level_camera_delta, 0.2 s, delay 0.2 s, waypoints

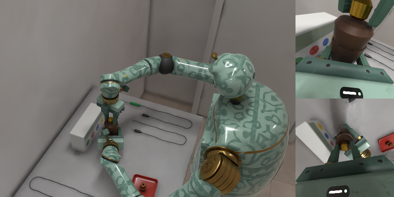R -99 1027 934, 0 100 0, 85 0 -52, 34. L -100 1125 955, -5 26 96, 100 0 6, 62. Base. Camera 1199, 4 69 72, 100 -6 0

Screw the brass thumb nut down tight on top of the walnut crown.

R499499501500389500500 L500501500500501500490 B500500500
